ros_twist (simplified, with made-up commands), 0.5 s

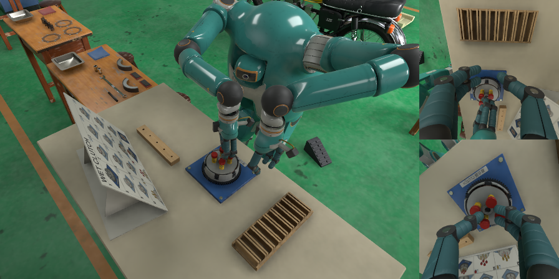R 416 185 125, 0 0 -100, 44 90 0, 18, tips 0 -18 145, 12 17 146, -12 17 146. L 427 348 205, -1 1 -100, 100 -1 -1, 27, tips 0 23 145, 12 -22 146, -12 -22 146. Base. Camera 882 630 848, -46 -52 -72, -76 65 1

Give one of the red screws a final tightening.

right_twist: {linear: {x: 0.040, y: -0.041, z: -0.002}, angular: {x: -0.01, y: -0.02, z: -2.18}}
right_gripper: {position: 0.021}
right_thumb: {thumb_x: 0.000, thumb_y: 0.000, thumb_z: 0.000}
right_index: {index_x: 0.000, index_y: 0.000, index_z: 0.000}
right_middle: {middle_x: 0.000, middle_y: 0.002, middle_z: 0.000}
left_twist: {linear: {x: 0.000, y: 0.000, z: 0.000}, angular: {x: 0.00, y: 0.00, z: 0.00}}
left_gripper: {position: 0.028}
left_thumb: {thumb_x: 0.000, thumb_y: 0.000, thumb_z: 0.000}
left_index: {index_x: 0.000, index_y: 0.000, index_z: 0.000}
left_middle: {middle_x: 0.000, middle_y: 0.000, middle_z: 0.000}
cmd_vel: {linear: {x: 0.000, y: 0.000}, angular: {z: 0.000}}
